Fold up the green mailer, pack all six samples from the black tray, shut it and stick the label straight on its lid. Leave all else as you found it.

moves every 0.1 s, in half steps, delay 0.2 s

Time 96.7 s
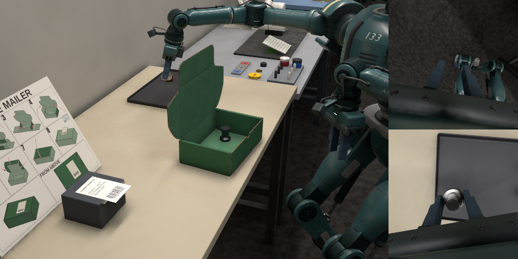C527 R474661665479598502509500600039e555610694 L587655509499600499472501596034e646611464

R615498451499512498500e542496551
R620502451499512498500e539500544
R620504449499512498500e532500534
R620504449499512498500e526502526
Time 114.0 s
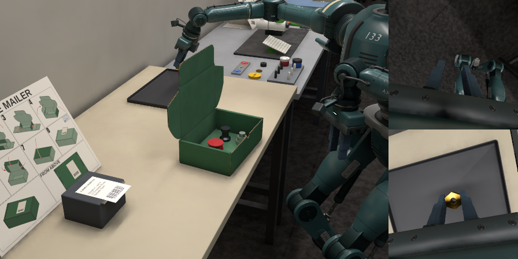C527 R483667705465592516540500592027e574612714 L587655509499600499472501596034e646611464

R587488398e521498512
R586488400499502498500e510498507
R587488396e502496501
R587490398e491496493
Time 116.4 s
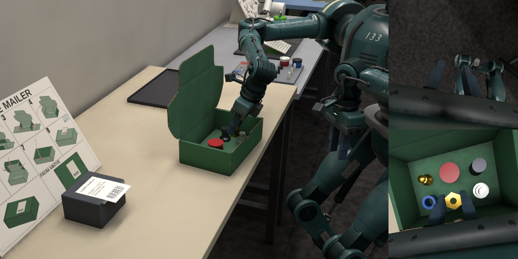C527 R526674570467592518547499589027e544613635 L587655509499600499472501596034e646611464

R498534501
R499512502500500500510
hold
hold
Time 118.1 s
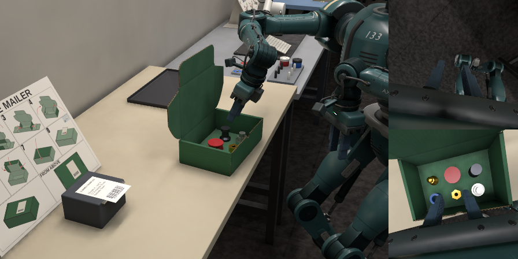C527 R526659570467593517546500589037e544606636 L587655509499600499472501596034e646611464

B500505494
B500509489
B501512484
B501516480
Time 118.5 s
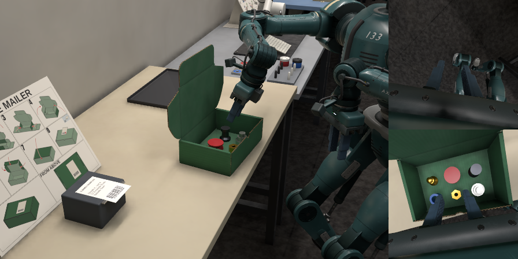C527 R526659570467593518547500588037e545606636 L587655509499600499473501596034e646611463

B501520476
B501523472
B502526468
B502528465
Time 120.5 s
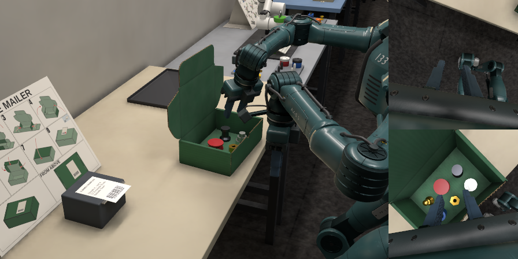C527 R527659576483593533589500546037e580606619 L543655491498600500532501595034e565611420

B502527467
B501524470
B501521474
B501518478
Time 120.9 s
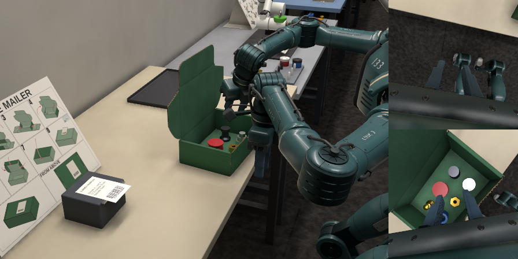C527 R527659576486593535592500538037e583606615 L536655490498600500540501592034e553611418

B501514482
B501510487
B500507492
hold
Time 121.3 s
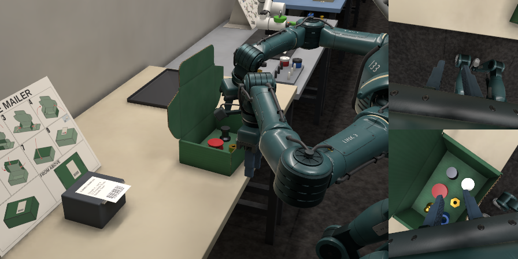C527 R528659577488593535595500533037e586606612 L531655490498600500546501589034e543611417

hold
hold
hold
hold
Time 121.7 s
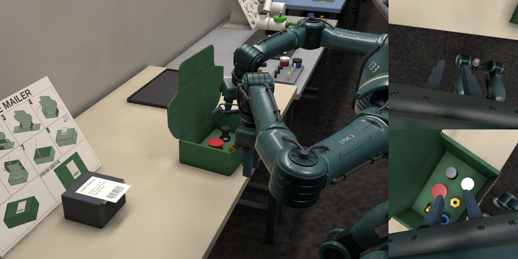C527 R528659577488593536595500532037e587606611 L530655490498600500546501589034e541611417

R533490536492478493500
R569482577483458486500
R587478598480448484500
R588478596482446483497e615494599
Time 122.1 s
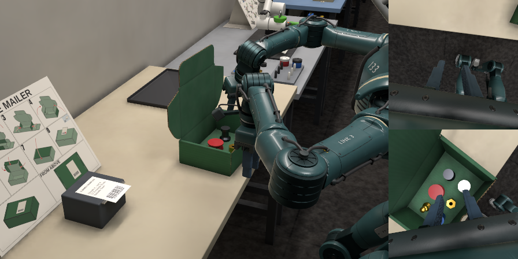C527 R532658582488594531591498541037e589606615 L530656490498600500546501589034e541611417

R585478590482446483500
R589476593482448483500
R590478595481448481500
R584480589483450482500
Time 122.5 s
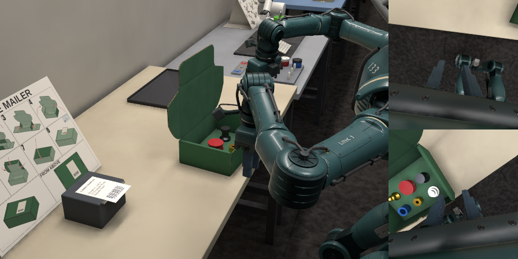C527 R552653604492599510565497576034e619606640 L530655490498600500546501589034e541611417

R554486557489468488500
R520494521495488496500
hold
hold
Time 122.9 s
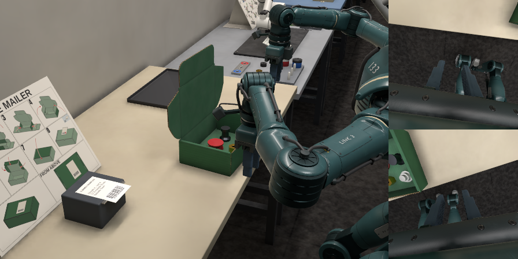C527 R564650616499600500546501589034e633607645 L530655490498600500546501589034e541611417

R480488502501476502500 L475488525511524503500
R462476502498452505500e473488492 L449478548521548505500
R453472501497440506500e469482489 L436472558523558505500
R454472500498440508500e469490489 L437472557524558507500
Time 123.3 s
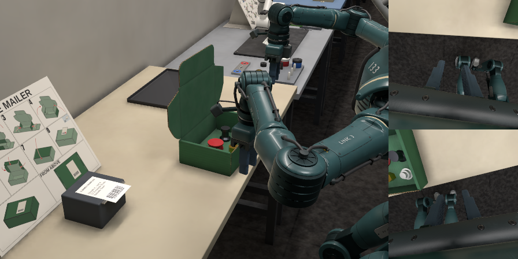C527 R562648616499600500535501594034e631607644 L527654494497600505556497583034e540611417

R456472499499440507500e466492487 L440472557526556506500
R454470500499440507500 L442470556526556506500
R454472500498440508500 L442472556524558507500
R454472500498440508500 L440470557525558509500
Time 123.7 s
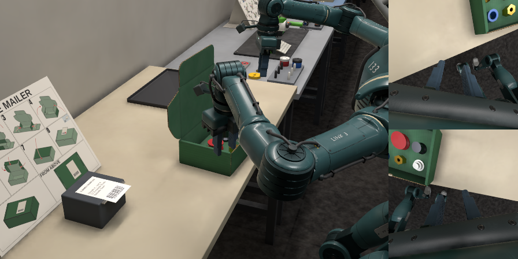C527 R552642616495600495492504600034e625604642 L513648506500597524585488551034e537611422

R456472499498440508500 L442470556526558506500e474500544
R454470500499438507500 L441470555526558506500
R455472501499438507500 L443470554525558509500
R456476503498440508500 L444472553524556507500
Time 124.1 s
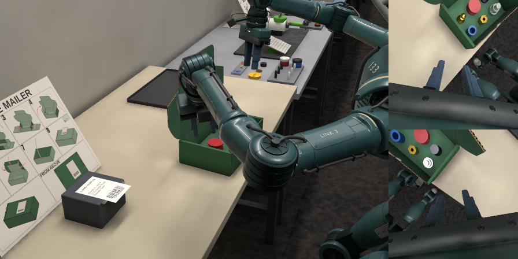C527 R542636616493599490450506586034e617603638 L501641517509591540599486509034e531612431

R455478506498440508500 L443474554524558507500
R455482509499444507500 L441478550523554508500
R445484516501462506500 L436484546517536507500
R439488522 L433490541506514503500
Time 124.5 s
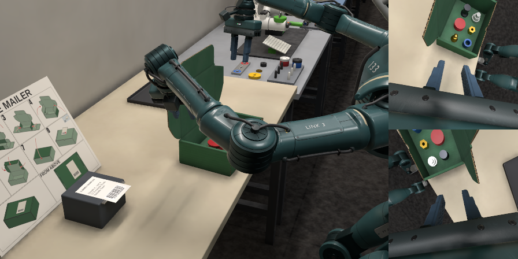C527 R533631617495599484417504556034e608600633 L489636528524584548594493466034e525613446

R435490526501496502500 L434492538501504502500
R453494519 L453494526
hold
R496498502 L496500500
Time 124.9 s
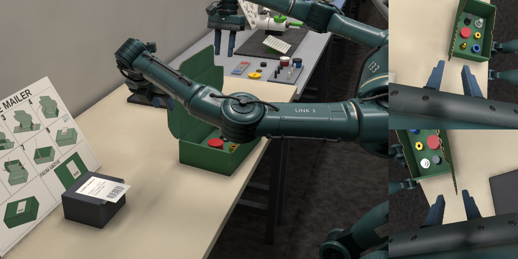C527 R520629621495598483411503545034e596596621 L476634537529581550589496454034e521609468

hold
hold
R500532496 L509526513
R501560488500500500496e511530524 L520550528501500502496e499528485
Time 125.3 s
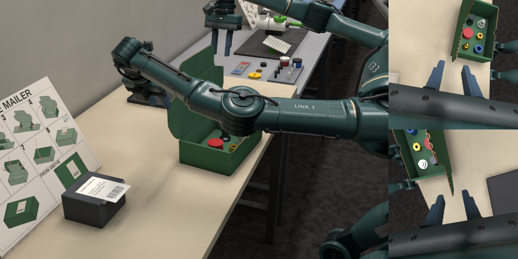C527 R519628621494598483411503546034e593595618 L475634537529582550589497455034e521607472

R500576487 L526564536
R500568487 L525558534
R501546490 L516536521
hold
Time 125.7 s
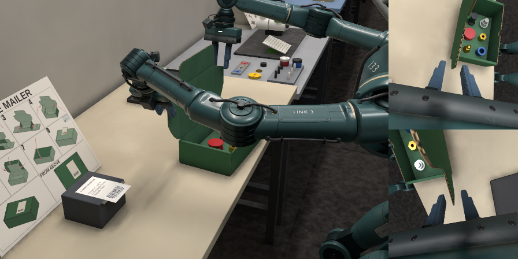C527 R519640619495598484411503546030e595601621 L479644543528582550589497455030e521612470

hold
R500498500500500500470 L499500498500500500470
L500500500
hold
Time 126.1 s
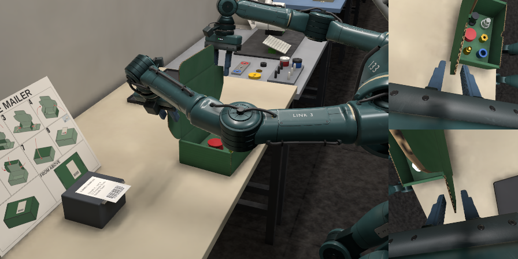C527 R519644618494598483411503546026e596604623 L480647545528582550589498455025e521615470

hold
hold
hold
hold
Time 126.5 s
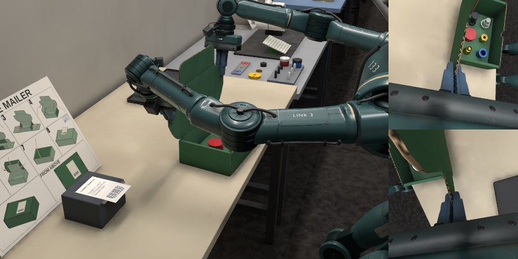C527 R519644618495598483411503546003e596604623 L480647545528582550589498455002e521615470

hold
R506500494500524500500 L509500495499474498500
R515500490500550500500 L520500491499450498500
R518500483500564500500 L529500491500436500500
R517500482500566500500e530498527 L531500495499436498500e513500420
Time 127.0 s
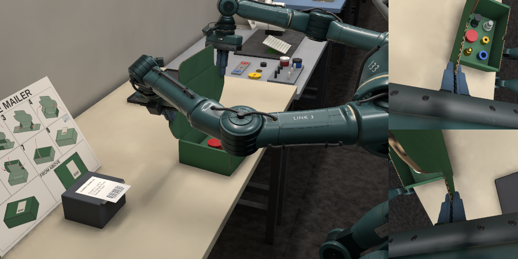C527 R520644618493599484417503556002e597604624 L481647544521582553594497466002e521615467

R515500478499568498500 L533500498499434498500e511490440
R513500477499568498500 L533500502498434496500e509488459
R510500476499568498500 L531500506498434496500e505486479
R507500476499568498500 L531500511498434496500
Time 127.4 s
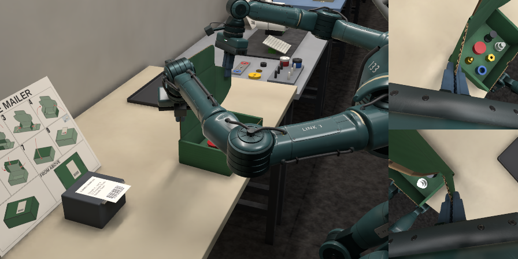C527 R524644614487599491452502588002e603605630 L487646543493583556599499513002e524617449

R505500475499568498500 L528500514498434496500
R502500474499566498500 L526502515498436496500
R499500473497566499500 L524502519499436498500
R498502471499566503500 L524504519501434502500
